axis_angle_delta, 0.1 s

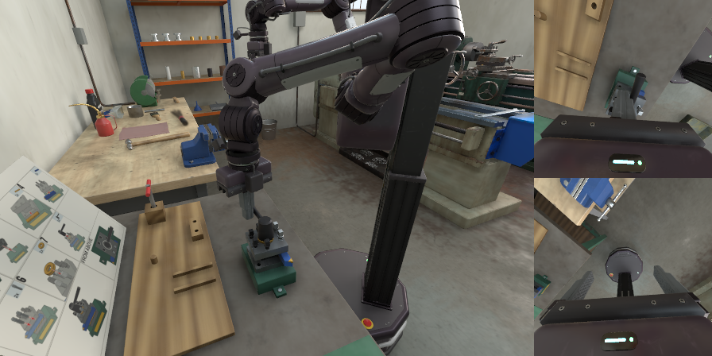R 443 -19 358, 0 0 -100, 0 -100 0, 110. L 275 525 136, 0 1 -100, -54 -84 -1, 0. Base. Camera 60 961 481, 31 -83 -47, -94 -34 -3

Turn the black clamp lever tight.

right position: 0.0 0.0 0.0; rotation: -0.30 0.95 0.11 0.1
left position: -0.3 -0.7 0.0; rotation: -0.98 0.18 -0.04 0.3; gripper: 0.0
